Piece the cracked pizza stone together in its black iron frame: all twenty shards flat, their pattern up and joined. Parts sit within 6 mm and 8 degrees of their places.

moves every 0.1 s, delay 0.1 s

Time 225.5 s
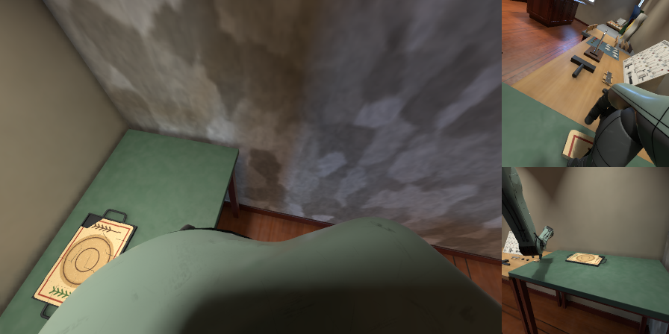C558 R380706178517598496477500403041t519515648i519598650m508553589r486549579e454659235

R500510500t500511500i501490500
R500505500t500510500i501489500
Rt500499500i500497499
Rt501502499i501494498m500500498r500500498
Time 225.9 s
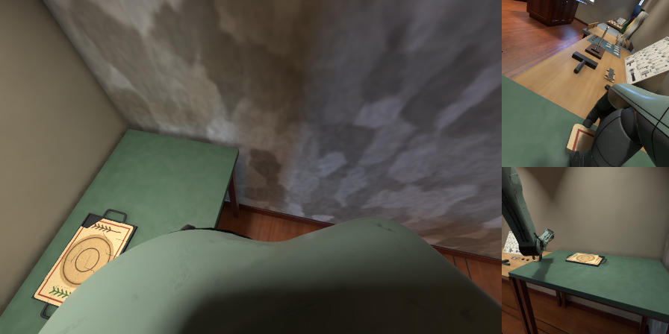C558 R380710178517598496476500403027t519525649i520589651m508553589r486549579e455659235

Rt500507498i501491498m500500496r500500496
Ri501492499
Rt500510499i501491499m500500496r500500497
Rm500500496r500500497
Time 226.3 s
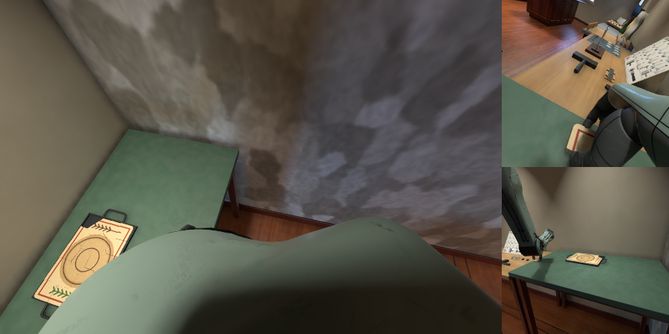C558 R380711178517598496476500403027t520524648i520587650m508553585r486549576e455659235

Ri501490499m500500496r500500497
R500499500m500500496r500501497
R500492500m500500496r500501497
R500485501500501500500
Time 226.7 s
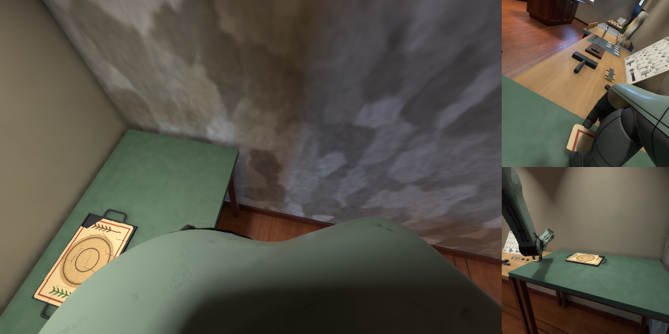C558 R380710179517598496477500403026t520524649i520587650m508553580r486549572e455659235

R498485509500507500500t501510498m500501497r500501497
R496488520500513500500
R494491531500519500500
R492492538500524500500m500500499r500501498
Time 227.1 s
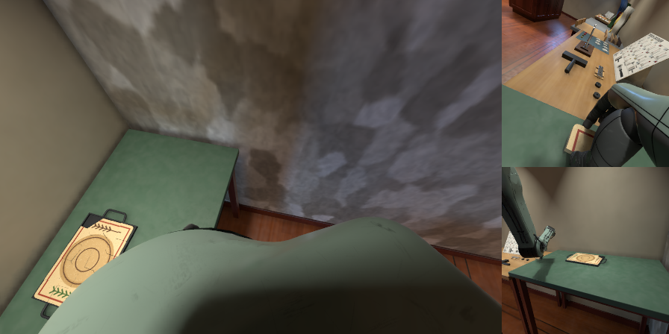C558 R378704185516599493463500407027t520524648i520587650m508554577r486551569e458661237

R491494543500528500500
R491495546500530500500
R491495548500531500500
R490496548501531500500
